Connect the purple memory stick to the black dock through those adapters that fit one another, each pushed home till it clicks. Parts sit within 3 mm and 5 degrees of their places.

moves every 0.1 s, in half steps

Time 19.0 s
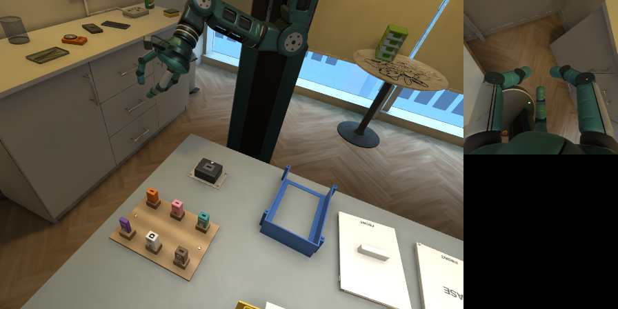C543 R455591406442581492478494597038t500472653i523514652m477513652e549557440

B484499582
R500500500 B484499584
R501500498 B484499585
B483499585
B483499584
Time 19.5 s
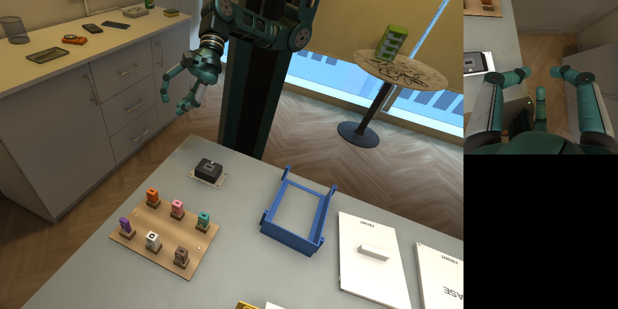C543 R477591388448581473446494584038t500472653i523514652m477513652e554557451

B484499583
B485499580
B485499577
R498500499 B486499573
B487499568
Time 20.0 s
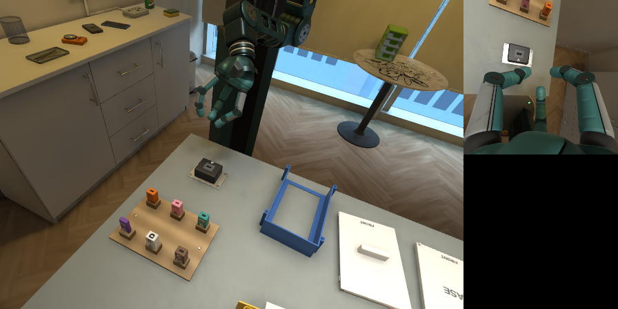C543 R498591380457581460426494567038t500472653i523514652m477513652e555557461

B488499562
B489499556
B490499550
B492499543
B493499536
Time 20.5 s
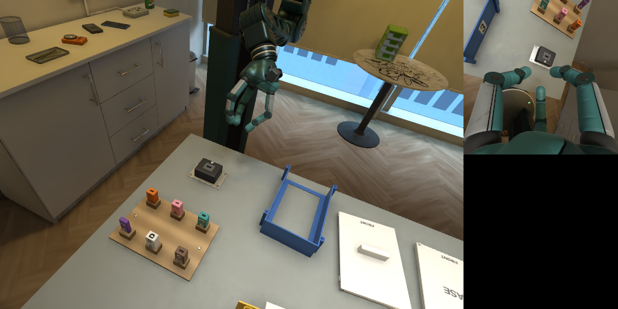C543 R517591377468581451413494548038t500472653i523514652m477513652e554557468

R500500500 B494499528
B496499520
R497500500 B498499512
hold
B505499496
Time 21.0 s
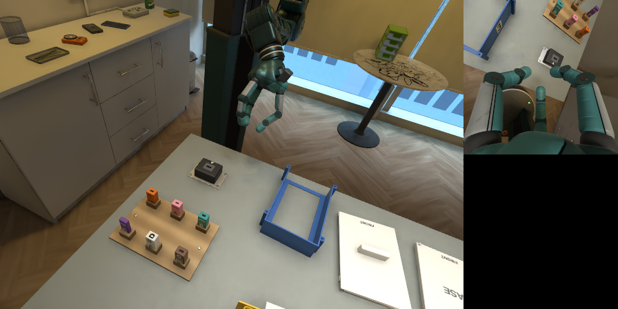C543 R523591377471581449410494542038t500472653i523514652m477513652e554557471

B513499486
B523499478
B531499472
R504502495 B540498465
B547498457
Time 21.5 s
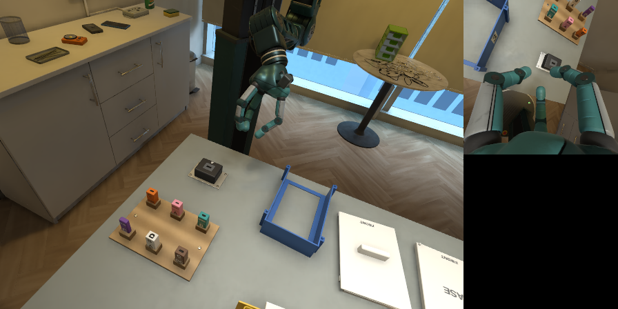C543 R522591370466581452414494551038t500472653i523514652m477513652e562557460

B553498451
B558497445
R498500499 B563496438
B567496435
B569496434
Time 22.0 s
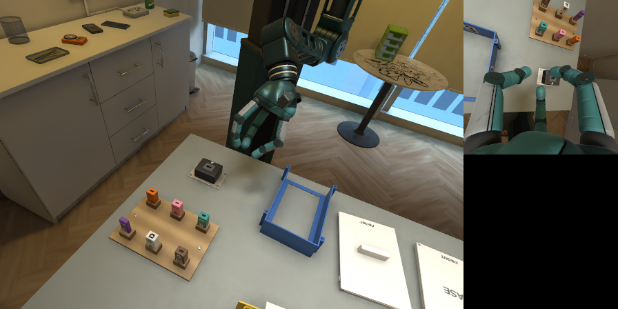C543 R519591352457581460427494568038t500472653i523514652m477513652e578557431

B571495432
B571495431
B570495433
B567496435
B564496438
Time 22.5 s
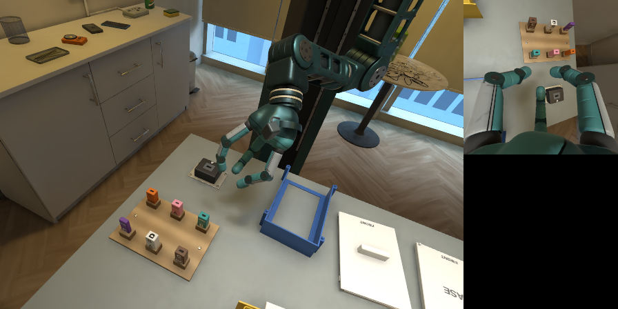C543 R512591332448581473447494584038t500472653i523514652m477513652e588557394

B559496442
B554497448
B547497456
B540498463
B533498471
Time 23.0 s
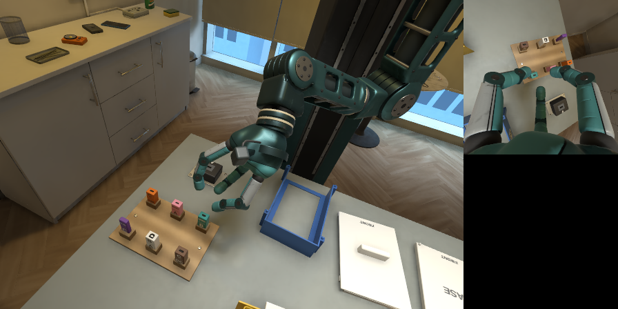C543 R502591320444581484464494593038t500472653i523514652m477513652e589557366

B525499480
R500500503 B515499488
R502500501 B506499496
hold
hold
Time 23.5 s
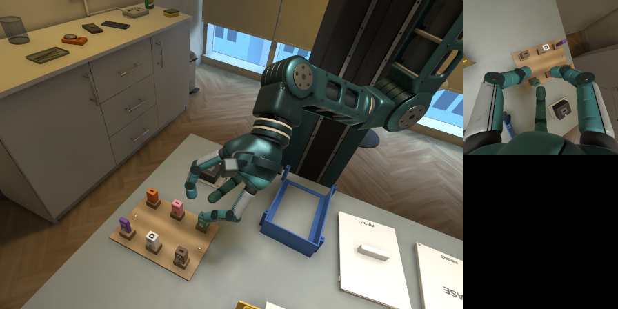C543 R500592315443581486468494595038t500472653i523514652m477513652e589557358

R500498503
hold
hold
hold
hold
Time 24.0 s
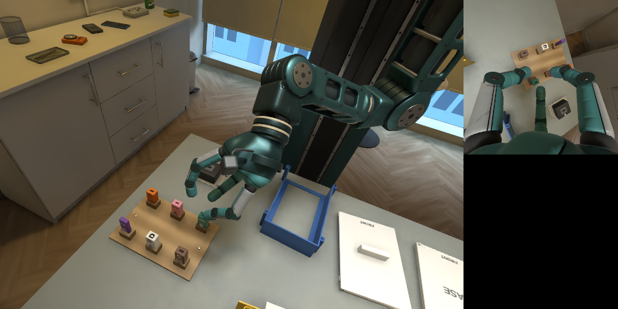C543 R500591316443581486468494595038t500472653i523514652m477513652e589557358

hold
R484510495501504488500 B500500500
R464522487501508476500
R441534482504514460500
R426544478505518448500
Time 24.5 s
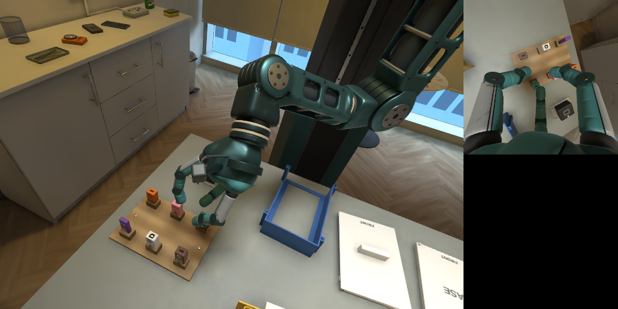C543 R495595315453588489472497596038t500472653i523514652m477513652e576556355

R424542477506518449500
R432540480507518455500
R445536483505516461500
R455528486505514468500
R469520491504510475500
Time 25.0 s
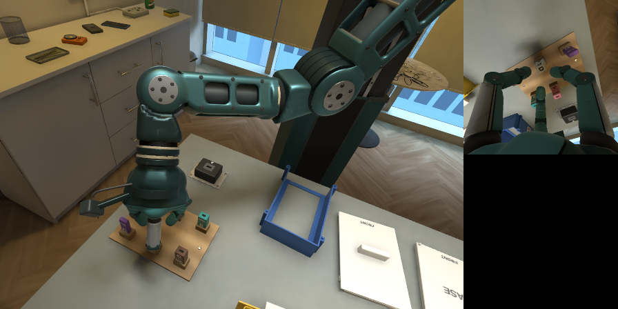C543 R477606309495600499488500599038t500472653i523514652m477514652e542543345

R486510495
R498504499
hold
hold
hold
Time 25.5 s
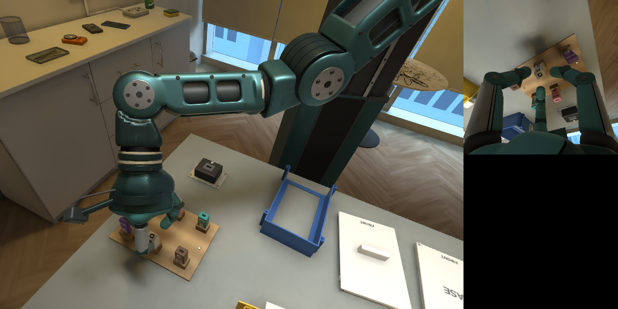C543 R476608309500600500490500600038t500472653i523514652m477514652e537540344

R500514500500498500500t500503499i498499500m502499500
R500526500t500506500i496498500m504498500
R500530500500498500500
R500524500t500505500i496498500m504498500
R500514500t500506500i496498500m504498500
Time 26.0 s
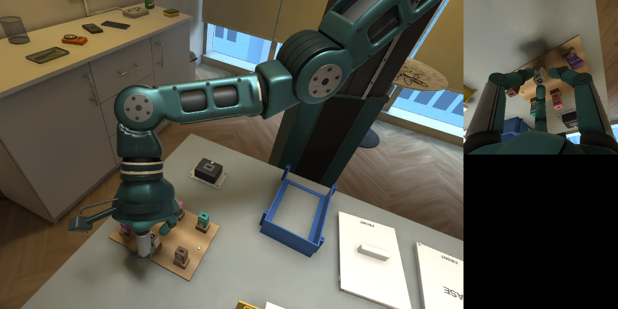C543 R476613309500600500489500599029t500478653i520512652m480512652e535538343

Rt500506500i496498500m504498500
Rt500505500i496498500m504498500
Rt500505500i496498500m504498500
Rt500506500i496498500m504497500
Rt500500499i496497500m500500499
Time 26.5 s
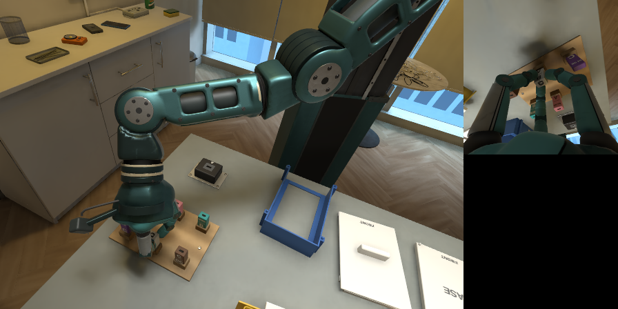C543 R476614309500600500489500599017t500485653i515509653m484509653e535538343

R502498501t500503499i499499500m502499499
R502482501t500510495i491495494m511494494
R500466500502498501500t500518491i481489488m521488488
R502466501504492508500t500519489i478488485m524486485
R506476502506482515500i480488487
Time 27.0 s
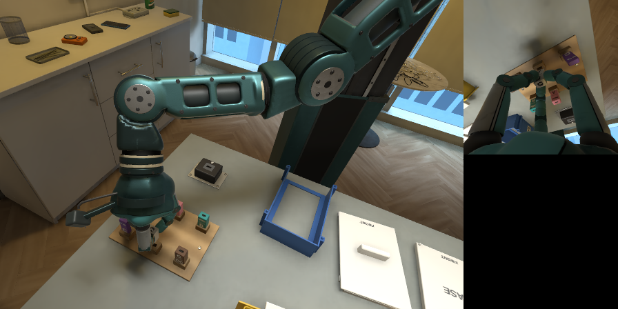C543 R476608309497600501487499599013t500487652i512507651m485508652e537540344

R510482510510470523500
R512484517515460529500t500518490
R518486526519452535500
R519488530520446536500
R520492533523444536500t500519489i479488486m524485484
